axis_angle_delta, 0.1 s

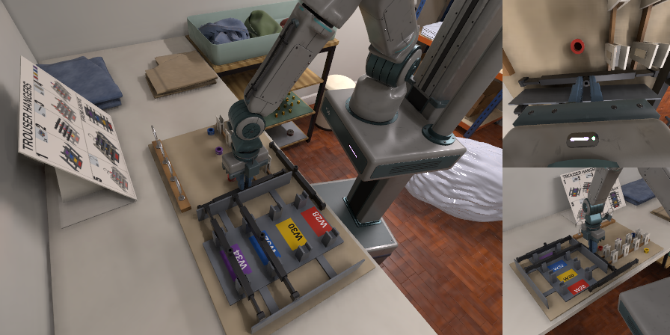R 506 170 50, 0 0 -100, -94 -33 0, 12. Base. Camera 602 630 647, -16 -64 -75, -98 20 4

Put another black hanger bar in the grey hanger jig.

position: 0.0 0.0 2.2; rotation: -0.07 1.00 -0.02 0.2; gripper: 0.0
base: 0.0 0.0 0.0
